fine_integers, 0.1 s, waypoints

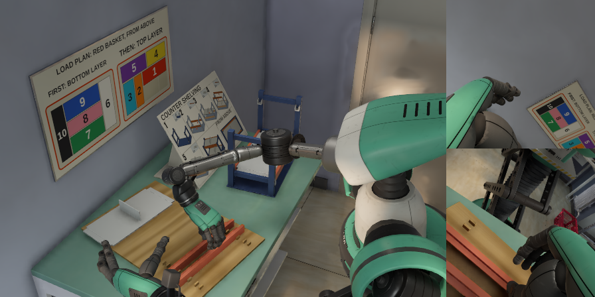R 474 -174 883, 0 0 -100, -91 42 0, 24, tips 15 27 124, 21 66 126, 4 67 125, -12 67 121, -28 69 109. L 573 186 1191, 17 -98 5, -98 -17 6, 96, tips 15 12 123, 21 -106 124, 4 -106 125, -13 -107 122, -28 -104 102. Base. Camera 314 899 1886, 9 -84 -54, -99 -10 -2
47440,-17425,88332,16855,-26488,-56,2427,1513,2719,12438,2124,6619,12558,395,6674,12538,-1215,6691,12150,-2764,6907,10902,57264,18588,119108,13190,-10448,13107,9600,1508,1197,12310,2111,-10564,12424,399,-10618,12530,-1256,-10690,12154,-2810,-10438,10221,0,0,0

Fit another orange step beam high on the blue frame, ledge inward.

47419,-17444,88353,16881,-26610,12,2419,1507,2683,12442,2135,6682,12540,358,6662,12536,-1209,6731,12147,-2767,6932,10878,57182,18542,119168,13196,-10450,13138,9600,1506,1196,12310,2112,-10563,12425,399,-10616,12531,-1257,-10692,12153,-2811,-10437,10222,-49,-48,-2
